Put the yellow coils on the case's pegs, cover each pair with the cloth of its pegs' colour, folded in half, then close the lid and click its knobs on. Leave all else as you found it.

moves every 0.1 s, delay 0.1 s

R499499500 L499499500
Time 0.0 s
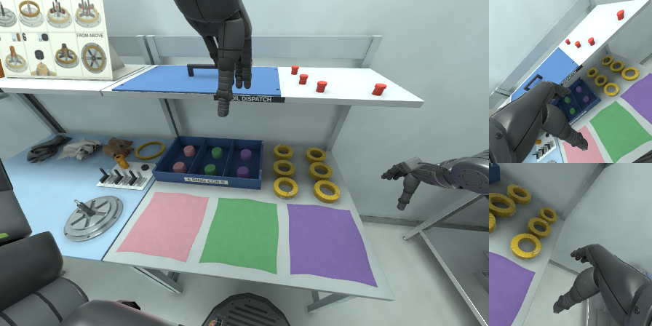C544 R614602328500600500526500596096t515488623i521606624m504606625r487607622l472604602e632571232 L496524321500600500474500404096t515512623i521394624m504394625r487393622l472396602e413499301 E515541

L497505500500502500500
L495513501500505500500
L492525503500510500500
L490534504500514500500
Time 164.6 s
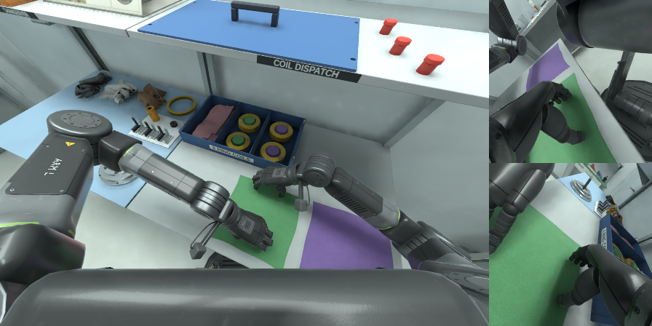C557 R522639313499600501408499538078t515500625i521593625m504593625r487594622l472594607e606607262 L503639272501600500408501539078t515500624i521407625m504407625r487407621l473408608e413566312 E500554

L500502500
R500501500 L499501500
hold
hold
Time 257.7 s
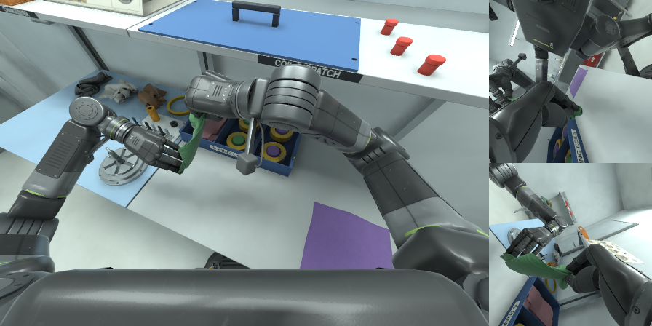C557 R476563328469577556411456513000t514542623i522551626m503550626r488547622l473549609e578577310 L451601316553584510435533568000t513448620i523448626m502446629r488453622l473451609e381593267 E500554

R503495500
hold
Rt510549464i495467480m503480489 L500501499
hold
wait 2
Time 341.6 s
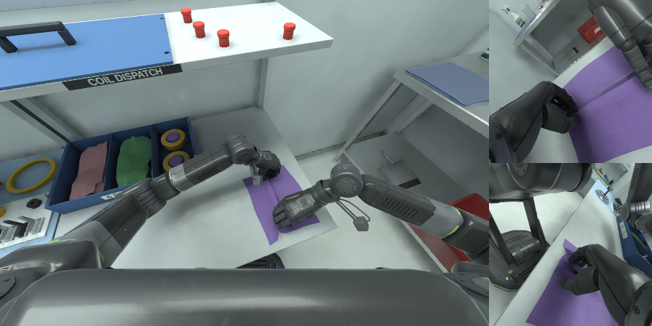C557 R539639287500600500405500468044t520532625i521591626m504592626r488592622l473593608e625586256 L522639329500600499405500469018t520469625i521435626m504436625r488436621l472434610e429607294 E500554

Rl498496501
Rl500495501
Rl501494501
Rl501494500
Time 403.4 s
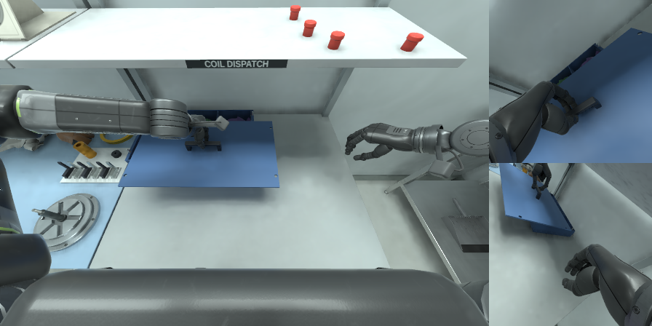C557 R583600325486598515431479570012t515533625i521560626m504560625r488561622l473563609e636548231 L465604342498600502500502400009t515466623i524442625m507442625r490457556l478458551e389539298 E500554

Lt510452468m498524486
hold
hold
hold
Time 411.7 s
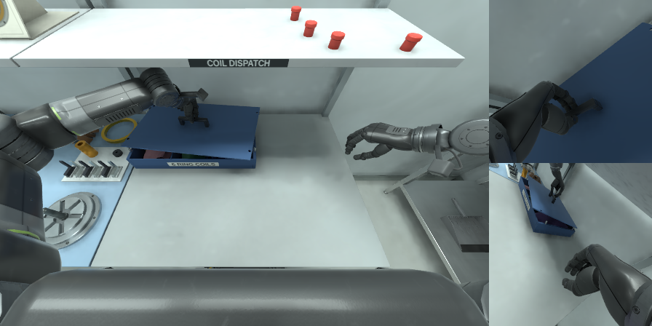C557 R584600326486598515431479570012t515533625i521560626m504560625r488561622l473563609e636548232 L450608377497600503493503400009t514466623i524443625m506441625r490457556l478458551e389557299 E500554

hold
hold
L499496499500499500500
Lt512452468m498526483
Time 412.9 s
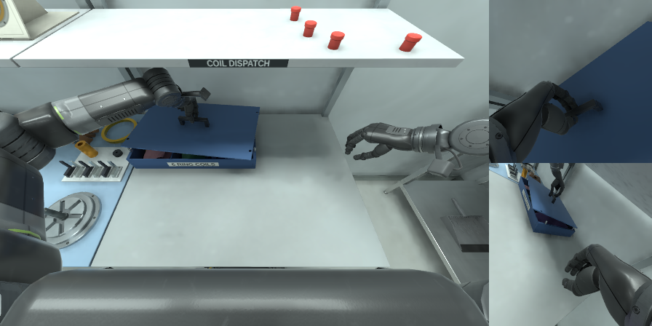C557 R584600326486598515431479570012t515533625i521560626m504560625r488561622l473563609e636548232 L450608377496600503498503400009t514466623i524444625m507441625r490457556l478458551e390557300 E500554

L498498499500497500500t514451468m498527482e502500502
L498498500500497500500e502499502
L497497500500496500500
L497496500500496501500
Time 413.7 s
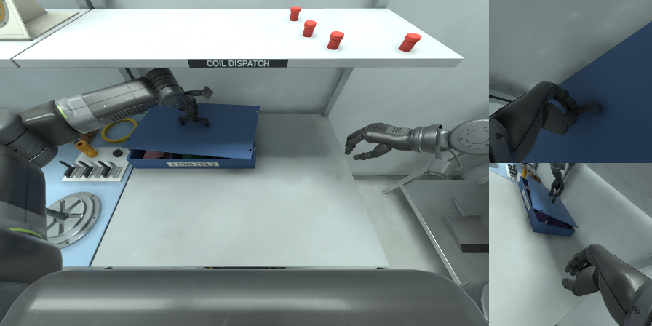C557 R584600326486598515431479570012t515533625i521560626m504560625r488561622l473563609e636548232 L450608377495600502505503400009t513467624i524445625m506441625r490457556l478458551e391557301 E500554

L497497500500497501500
L496498500500496501500t516451467
hold
L496498500500497500500
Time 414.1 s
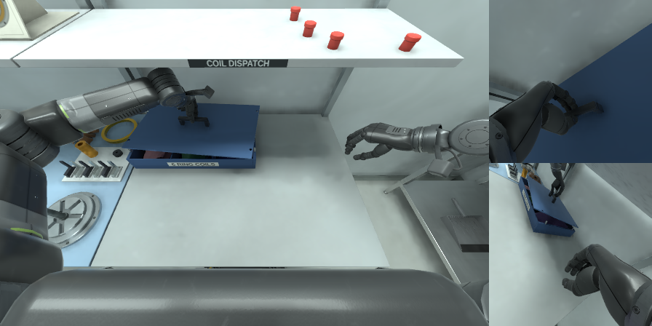C557 R584600326486598515431479570012t515533625i521560626m504560625r488561622l473563609e636548232 L450607377495600503508503400009t513467624i524445625m506441625r490457556l478458551e392557301 E500554

L496498500500497500500
hold
L496497500
hold
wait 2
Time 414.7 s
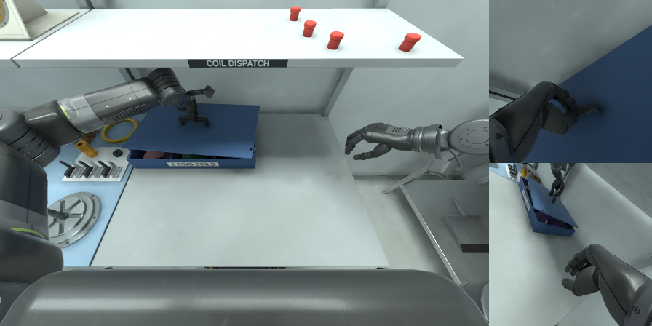C557 R584600326486598515431479570012t515533625i521560626m504560625r488561622l473563609e636548232 L450607377495600503509503400009t513467624i524445625m506441625r490457556l478458551e392557301 E500554

Lt517450466m499528481
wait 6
L496497500500499501500
L496497500500500501500
L497497500501501501500
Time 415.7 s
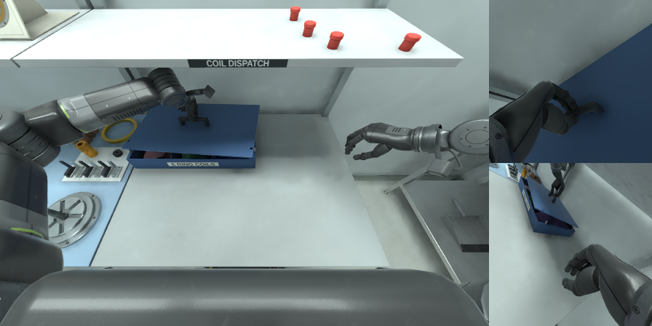C557 R584600326486598515431479570012t515533625i521560626m504560625r488561622l473563609e636548232 L450607377495600502508503400009t513467624i524445625m506441625r490457556l478458551e392557301 E500554

L497497499501502500500
L498497499501502500500
L498497499500502500500
L499497499500503501500
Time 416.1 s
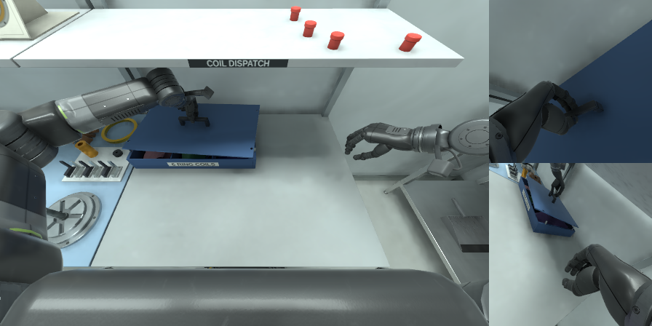C557 R584600326486598515431479570012t515533625i521560626m504560625r488561622l473563609e636548232 L451607376495600503503503400009t514467624i524445625m506441625r490457556l478458551e391557301 E500554

L499496499500503500500
L500496499501502500500
L500496499501502500500
L500497498
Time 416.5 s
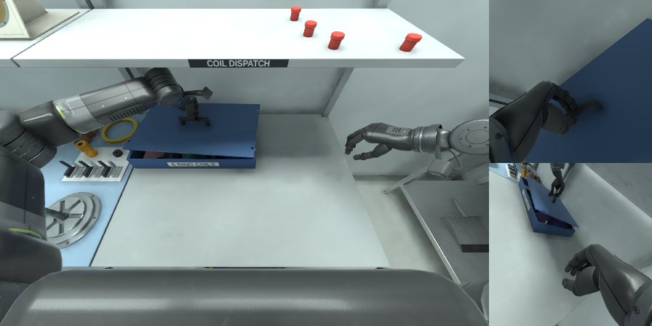C557 R584600326486598515431479570012t515533625i521560626m504560625r488561622l473563609e636548232 L451607376495600503499503400009t515467624i524444625m505441625r490457556l478458551e391557300 E500554

hold
hold
L499496498
L499496497
L499496496
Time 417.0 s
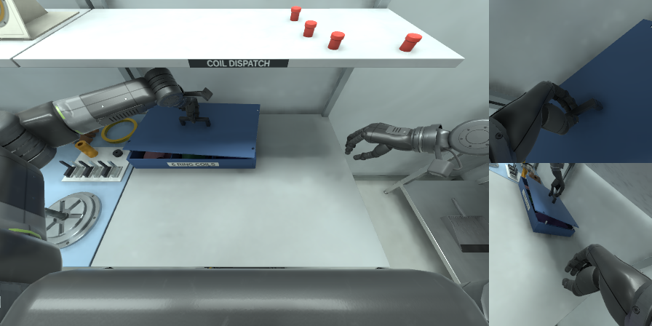C557 R584600326486598515431479570012t515533625i521560626m504560625r488561622l473563609e636548232 L451607376495600503498503400009t515467624i524444625m505442625r490457556l478458551e391557300 E500554

L499496495
L499496494
L499495493
L500495493i494528484m499524483
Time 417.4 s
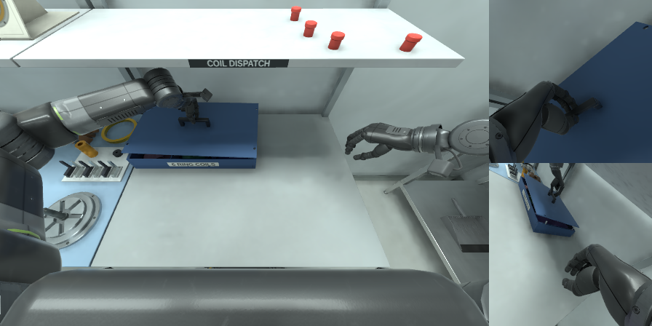C557 R584600326486598515431479570012t515533625i521560626m504560625r488561622l473563609e636548232 L451607375495600504498504400009t517467624i524444625m505443624r490457556l478458551e390557299 E500554

L501496492t508450466i494530483m500520486
L500495493t502451467i494531482m500516489
L499496494t498452469m499514491
L499496494
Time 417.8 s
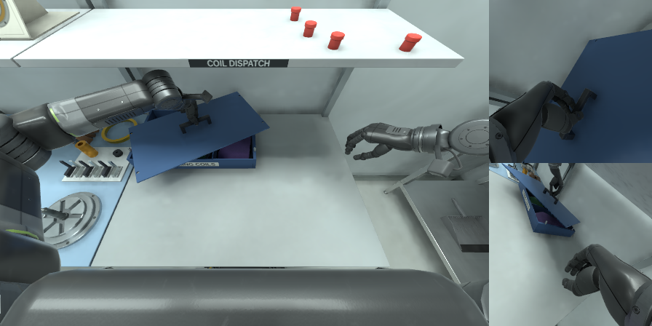C557 R584600326486598515431479570012t515533625i521560626m504560625r488561622l473563609e636548232 L451606372495600504498503400005t529466623i522442625m505450621r490457556l478458551e389557299 E500554

L500496493t496453469m500513491
L499496494
L500496495
L500496495t494453470
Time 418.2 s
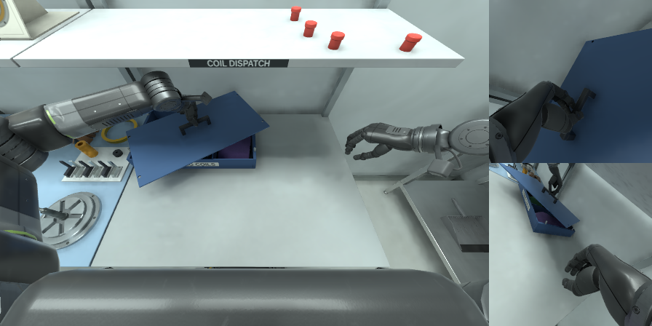C557 R584600326486598515431479570012t515533625i521560626m504560625r488561622l473563609e636548232 L451606370495600504499504400004t529465623i522441625m505450621r490457556l478458551e388557298 E500554

L500496496t493453470i495532482m500512492
hold
Lt492453470m500512493
hold
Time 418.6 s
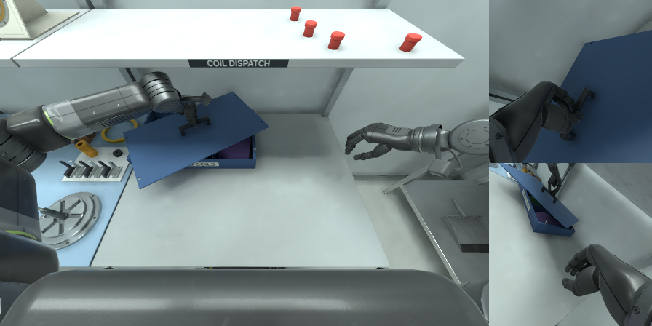C557 R584600326486598515431479570012t515533625i521560626m504560625r488561622l473563609e636548232 L451606369495600504499504400005t529465623i523441626m505450621r490457556l478458551e388556297 E500554

Lt491453470
hold
Lt490453469i494532482
hold
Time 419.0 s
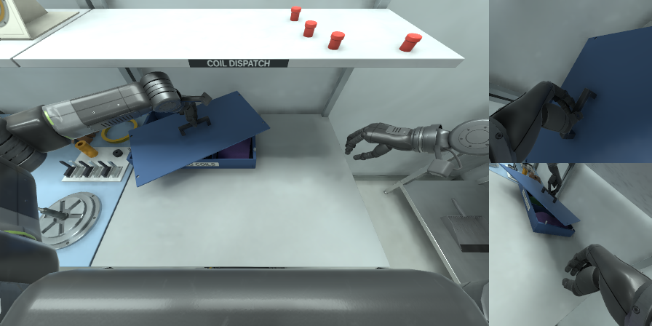C557 R584600326486598515431479570012t515533625i521560626m504560625r488561622l473563609e636548232 L451606369495600504499504400006t527465623i523441626m505449622r490457556l478458551e388556297 E500554

hold
L499497498500501499500
hold
Lt493453469i493531483m499518489
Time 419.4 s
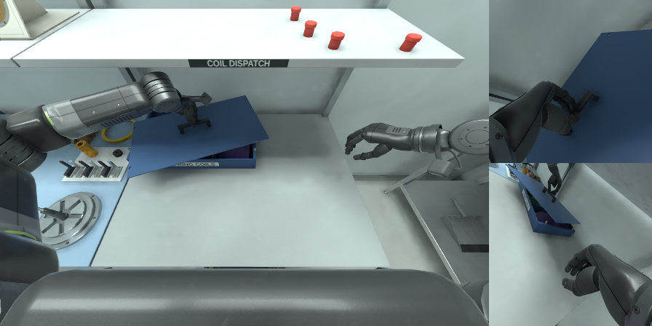C557 R584600326486598515431479570012t515533625i521560626m504560625r488561622l473563609e636548232 L451606369495600504498504400008t522466624i524441626m505445624r490457556l478458551e387557297 E500554

L500496499500500500500
Lt497453470i493529484m499523486
hold
hold
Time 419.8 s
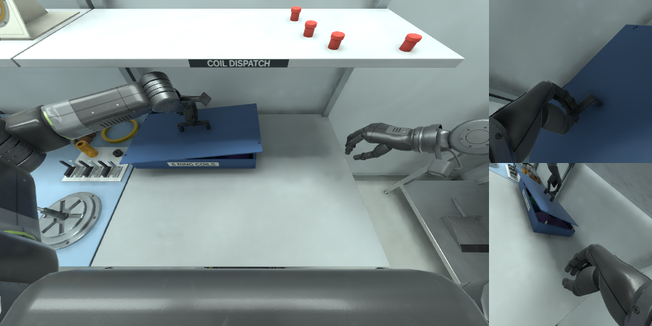C557 R584600326486598515431479570012t515533625i521560626m504560625r488561622l473563609e636548232 L451606369495600503499503400009t517466624i525442626m506442625r490457556l478458551e388556297 E500554

hold
L500498499
L500499499
L500500499
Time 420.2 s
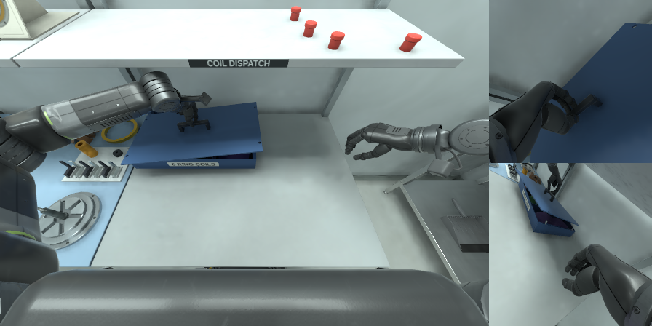C557 R584600326486598515431479570012t515533625i521560626m504560625r488561622l473563609e636548232 L451606369495600503499503400009t517466624i525442626m505442625r490457556l478458551e388557297 E500554

L500500499
L500501499
L500501499e501498501
L500502499500501500500e501498501
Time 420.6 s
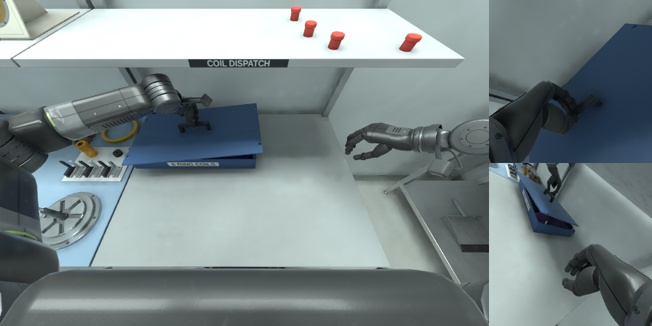C557 R584600326486598515431479570012t515533625i521560626m504560625r488561622l473563609e636548232 L452608369495600503499503400009t517466624i525442626m505442625r490457556l478458551e388557297 E500554

L500501500e501499501
L500502500e500502500
L500503499e500502500
L501503499e500501500
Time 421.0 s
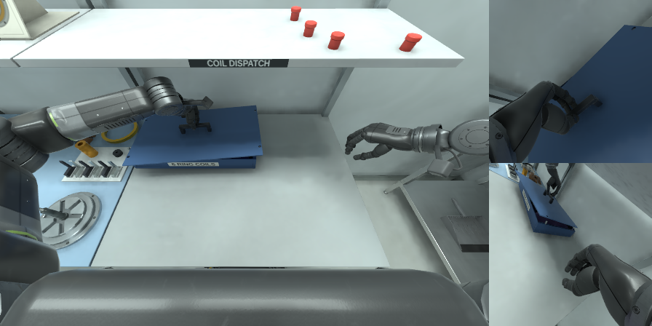C557 R584600326486598515431479570012t515533625i521560626m504560625r488561622l473563609e636548232 L452609369495600503498503400009t517466624i525442626m505443624r490457556l478458551e388557298 E500554

L501502499
L501501500
L500501499
L500501499t498452469m499521487
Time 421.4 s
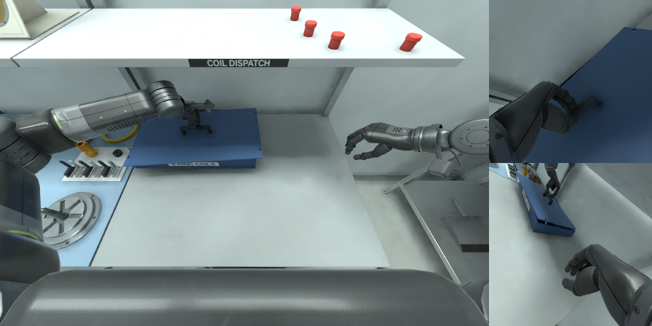C557 R584600326486598515431479570012t515533625i521560626m504560625r488561622l473563609e636548232 L452611369495600503498503400009t517466624i524442626m505443624r490457556l478458551e389558298 E500554

L500500499
L500499499
L500499499
Lm498520489
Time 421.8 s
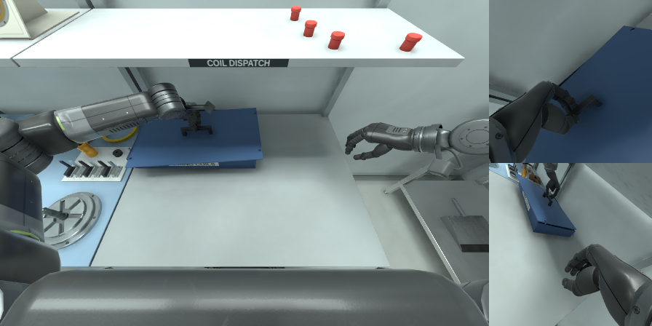C557 R584600326486598515431479570012t515533625i521560626m504560625r488561622l473563609e636548232 L453612369495600503498503400009t516467624i524442625m506443624r490457556l478458551e389559298 E500554

hold
hold
hold
Lm497519490
hold
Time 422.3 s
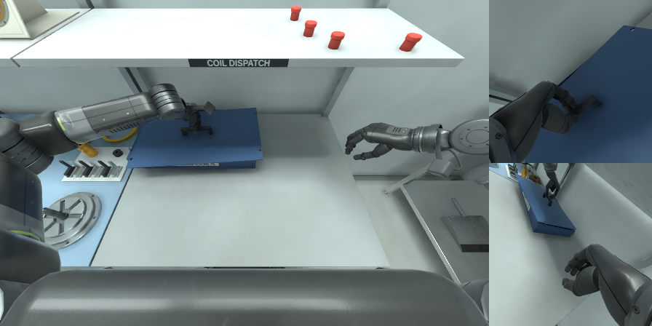C557 R584600326486598515431479570012t515533625i521560626m504560625r488561622l473563609e636548232 L453613369495600503499503400009t516467624i524442625m508443624r490457556l478458551e389559298 E500554

hold
L500497500m498520488
hold
L502497500500500499500
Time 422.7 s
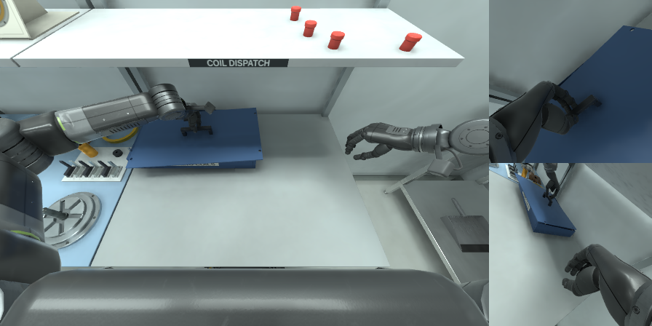C557 R584600326486598515431479570012t515533625i521560626m504560625r488561622l473563609e636548232 L453613369495600503499503400009t516467624i524442626m507443624r490457556l478458551e389559298 E500554

L503496499
L504496499501500500500m497519489
L504496499501500500500
L503497499
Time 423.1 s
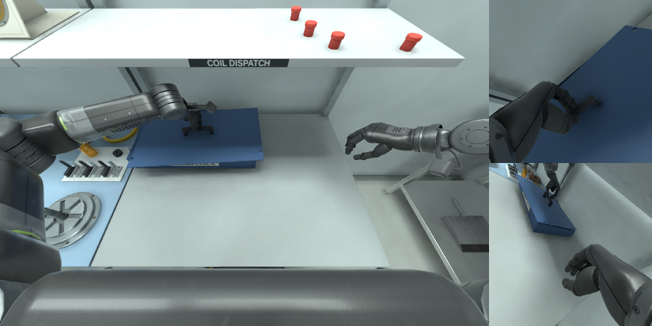C557 R584600326486598515431479570012t515533625i521560626m504560625r488561622l473563609e636548232 L454612369495600504500504400009t514466624i524443625m508442624r490457556l478458551e390559299 E500554

L501497499
L499497500500500500500t505454471m496522488
hold
L499497502
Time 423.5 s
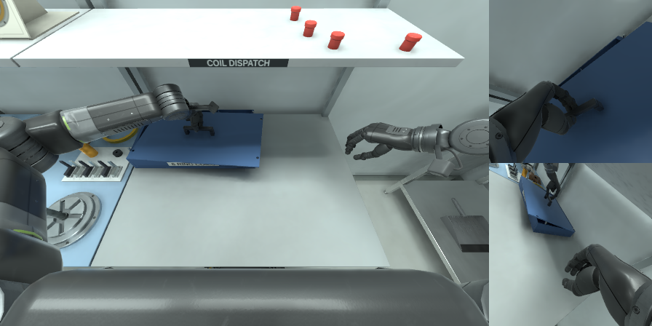C557 R584600326486598515431479570012t515533625i521560626m504560625r488561622l473563609e636548232 L455612369495600504501504400009t511466623i525443625m508441625r490457556l478458551e390559299 E500554

L499497503
L499497505t507454471m497523487
L500497505
L500497506
